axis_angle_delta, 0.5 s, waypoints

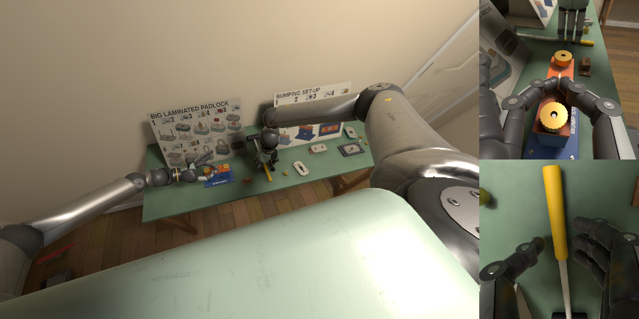R 465 -262 882, -4 -7 -100, 6 100 -7, 31, tips 0 -25 145, 23 24 146, 0 24 147, -23 24 147. L 482 -5 952, 6 -95 -31, -100 -6 -3, 0, tips 0 7 144, 23 -82 144, 0 -6 146, -23 -87 142. Base. Head -16 58. Camera 121 -20 1599, 50 -15 -85, -28 -96 0

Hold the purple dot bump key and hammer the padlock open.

right position: -0.1 -0.1 -0.4; rotation: 0.61 -0.73 0.32 4.0; gripper: 2.4; thumb: 0.0 0.6 -0.2; index: 0.0 -0.3 -0.1; middle: 0.0 -0.3 -0.1; ring: 0.0 -0.3 -0.1
left position: 0.0 0.1 -0.1; rotation: 0.77 0.63 -0.04 0.1; thumb: 0.0 -2.0 -1.2; index: 0.0 0.0 0.0; middle: 0.0 3.2 -2.1; ring: 0.0 -0.2 -0.1
base: 0.0 0.0 0.0
head: 0.1 -0.1
